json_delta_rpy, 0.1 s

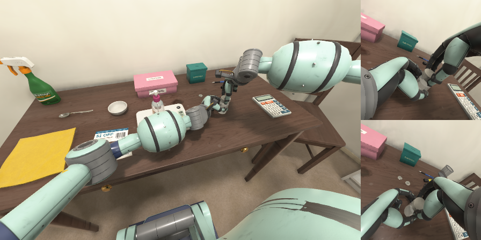R 532 -350 81, -1 0 -100, 90 -44 -1, 33, tips 15 22 124, 24 70 125, 6 70 125, -10 43 55. L 533 -346 37, 0 -91 -42, -100 0 1, 33, tips 16 -21 124, 24 -69 126, 7 -70 125, -10 -43 56. Camera 123 -23 448, 66 -20 -72, -28 -96 0

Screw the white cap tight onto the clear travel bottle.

{"right": {"position": {"x": 0.0, "y": -0.5, "z": 0.0}, "rotation": {"roll": 0.0, "pitch": -0.2, "yaw": -4.5}, "grip": 0.19}, "left": {"grip": 0.19}}
